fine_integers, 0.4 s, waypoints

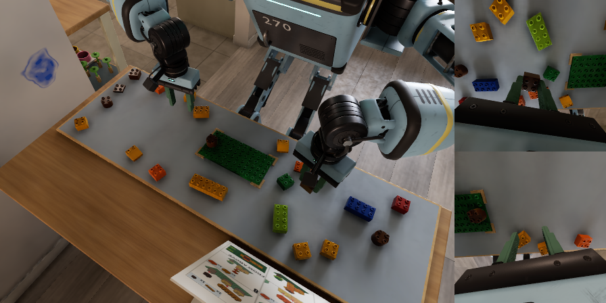R 464 -165 79, -1 0 -100, 17 -99 0, 48. L 508 244 88, 0 1 -100, -27 -96 -1, 30. Base. Camera 877 240 660, -49 -29 -82, -53 85 1
46366,-16525,7930,-31288,-2600,93,4785,50781,24414,8789,-31057,4257,-56,3038,0,0,0

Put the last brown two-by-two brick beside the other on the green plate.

42960,-28791,8165,-31132,-4543,161,4837,49511,13139,8324,-31395,1395,-53,0,1,5,0
